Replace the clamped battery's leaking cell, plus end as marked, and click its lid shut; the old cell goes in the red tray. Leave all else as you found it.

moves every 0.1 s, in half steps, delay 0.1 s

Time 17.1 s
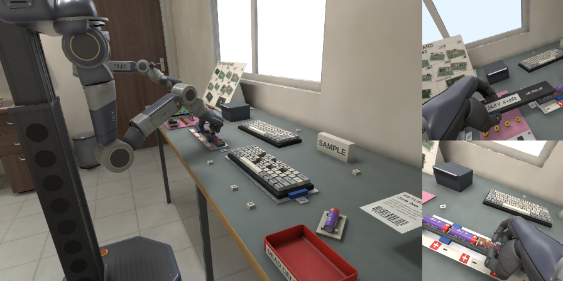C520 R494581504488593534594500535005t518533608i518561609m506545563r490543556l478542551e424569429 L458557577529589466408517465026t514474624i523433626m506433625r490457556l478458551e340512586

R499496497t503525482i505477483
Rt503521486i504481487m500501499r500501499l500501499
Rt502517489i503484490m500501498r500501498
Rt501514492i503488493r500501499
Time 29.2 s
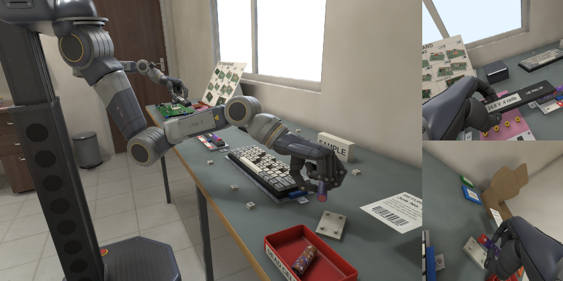C520 R551571369522592466590468470005t518531607i518559609m507544563r490542557l478541552e450562422 L458557577529589466408517465026t515474624i523433626m507433625r490457556l478458551e340512586

R476466542501462498500m500501499r500501499l500501499
R476470542501464498500
R478474543499464497500
R478478543497462497500
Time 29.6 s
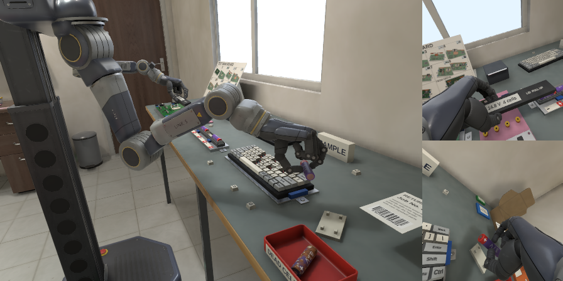C520 R547565378531591472594466492006t518531607i518559609m507545562r490543556l478542551e446564421 L458557577529589466408517465026t515474624i523433626m507433625r490457556l478458551e340512586

R478482543495462496500
R477486541494464498500
R477490541492464497500
R478494543491464497500
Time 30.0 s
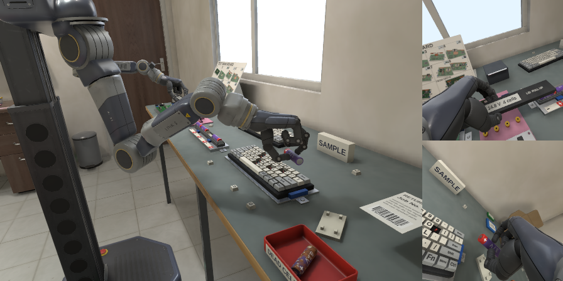C520 R542561389541589478590464524006t518531607i518559609m507545562r490543556l478542551e441566421 L458557577529589466408517465026t515474624i523433626m507433625r490457556l478458551e340512586

R478500543491464497500
R478500543491464497500
R478500543491466497500
R478500543489466496500
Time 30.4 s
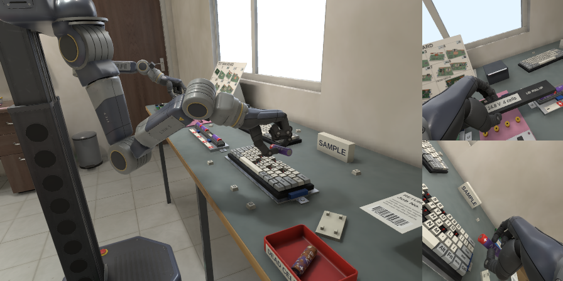C520 R538561398548586483581465547006t518531607i518559609m507545562r490543556l478542551e438566421 L458557577529589466408517465026t515474624i523433626m507433625r490457556l478458551e340512586

R476500542488466498500
R478500543488466498500
R478500543488464498500
R478502543487464500500
